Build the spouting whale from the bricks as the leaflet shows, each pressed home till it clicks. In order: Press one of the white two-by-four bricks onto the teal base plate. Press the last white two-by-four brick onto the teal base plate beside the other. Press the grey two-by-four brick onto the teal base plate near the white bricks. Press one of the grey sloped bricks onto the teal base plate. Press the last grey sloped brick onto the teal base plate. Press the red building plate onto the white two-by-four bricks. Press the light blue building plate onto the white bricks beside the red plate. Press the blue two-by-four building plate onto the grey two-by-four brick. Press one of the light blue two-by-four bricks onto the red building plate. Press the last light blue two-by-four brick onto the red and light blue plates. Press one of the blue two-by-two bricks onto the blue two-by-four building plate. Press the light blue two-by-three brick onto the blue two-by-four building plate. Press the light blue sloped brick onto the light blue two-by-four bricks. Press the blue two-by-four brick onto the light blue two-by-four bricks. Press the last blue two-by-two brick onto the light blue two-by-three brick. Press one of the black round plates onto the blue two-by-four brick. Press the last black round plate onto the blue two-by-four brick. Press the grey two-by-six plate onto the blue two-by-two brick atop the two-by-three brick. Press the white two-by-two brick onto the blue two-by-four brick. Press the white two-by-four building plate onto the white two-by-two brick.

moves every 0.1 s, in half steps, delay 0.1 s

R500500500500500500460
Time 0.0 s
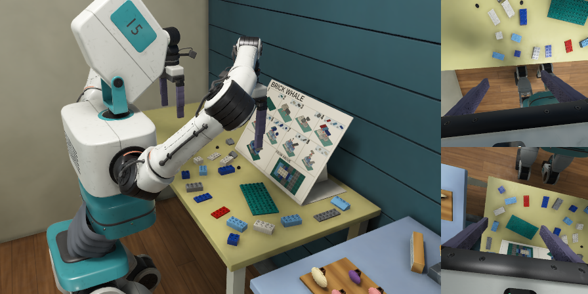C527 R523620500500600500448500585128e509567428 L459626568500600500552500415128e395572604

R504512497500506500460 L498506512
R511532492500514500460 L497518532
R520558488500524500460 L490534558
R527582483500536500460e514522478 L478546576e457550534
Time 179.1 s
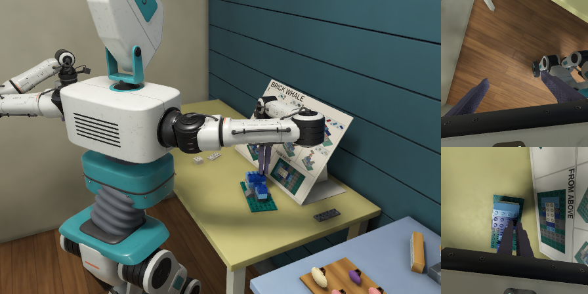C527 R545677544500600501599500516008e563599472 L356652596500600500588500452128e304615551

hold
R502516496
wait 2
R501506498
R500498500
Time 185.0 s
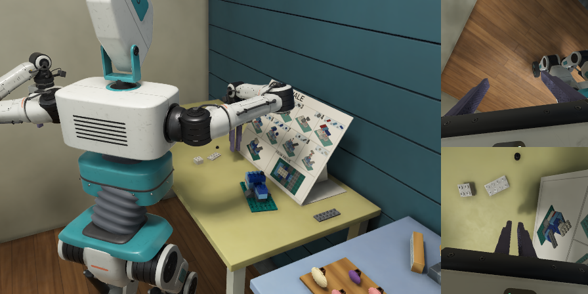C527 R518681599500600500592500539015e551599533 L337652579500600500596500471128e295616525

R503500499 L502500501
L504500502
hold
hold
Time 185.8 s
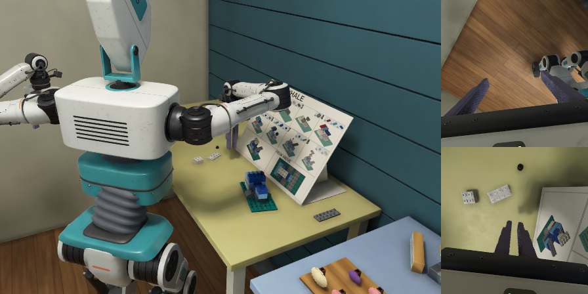C527 R515681604500600500592500540015e548599538 L337652579500600500596500472128e295615524

R460506590
R456508597500498500500
R458512593500496500500
R468516574
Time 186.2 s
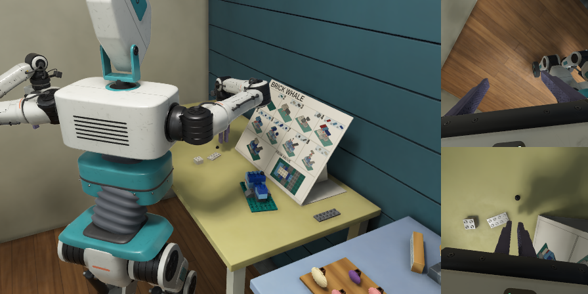C527 R506683624500600499591501542015e531603554 L337652579500600500596500472128e295615524

R478520550
R489514526
hold
hold
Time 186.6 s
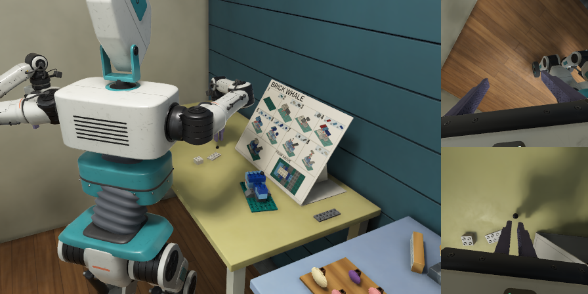C527 R503686630500600500591500542015e522606559 L337652579500600500596500472128e295615524

hold
hold
hold
R500518504500492500500
R499538506500484500500
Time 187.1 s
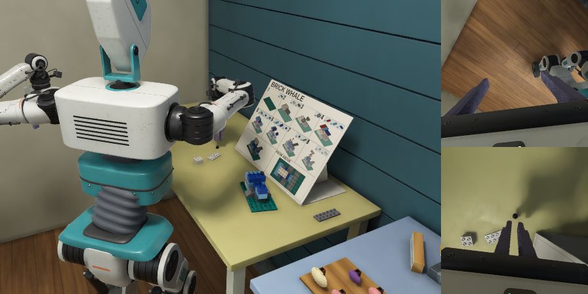C527 R503686631500600500590500543015e522607559 L337652579500600500596500472128e295615524

R499548506500484500500
R499544506500488500500
R498528504
hold
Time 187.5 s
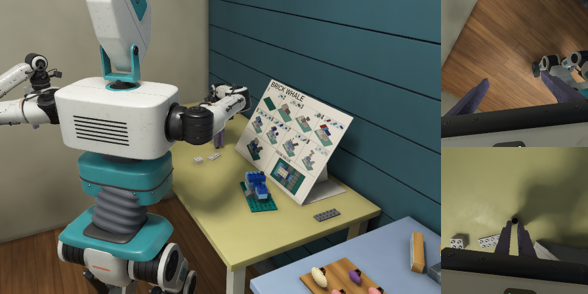C527 R502695632500600499586500552015e519612561 L337652579500600500596500472128e295615524

hold
R500498500500500500485
hold
R500500500
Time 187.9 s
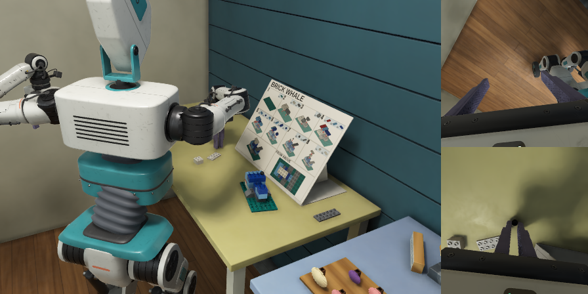C527 R502696632500600500585500552009e519612561 L337652579500600500596500472128e295615524

hold
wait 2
R502480492
R504458480
R511450449
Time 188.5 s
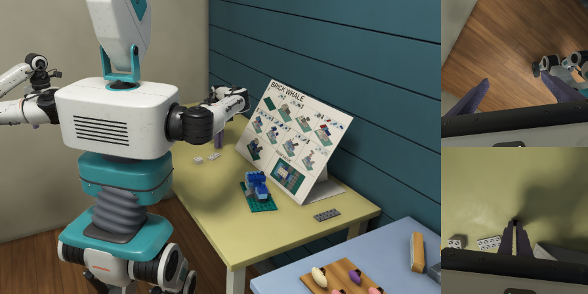C527 R503693631500600500585500552008e523609559 L337652579500600500596500472128e295615524

R514456417500502500500
R516466400499504502500
R517476398e577470432
R514492417497502501500e553480446
